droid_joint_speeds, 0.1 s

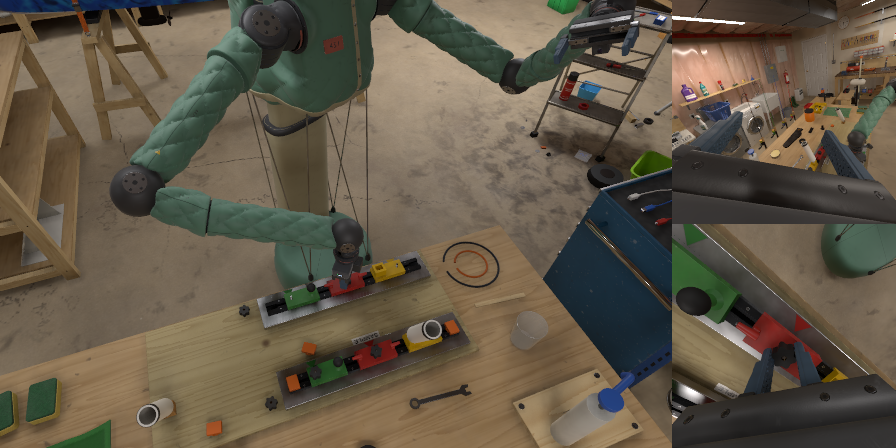R joints 55 70 -82 118 -113 73 -159, 587 -394 66, 0 0 -100, -50 87 0, 28. L joints 57 29 -23 105 -83 60 -46, 813 68 681, 26 -96 -7, -88 -21 -42, 110. Torso joints 889. Base. Camera 1075 -865 1124, -48 43 -76, 67 74 -1

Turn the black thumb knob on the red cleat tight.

[-0.01, -0.02, 0.02, 0.01, -0.05, 0.09, 0.38, 1.00, 0.00, 0.00, 0.00, 0.00, 0.00, 0.00, 0.00, 0.00, 0.000, 0.000, 0.000, 0.00]
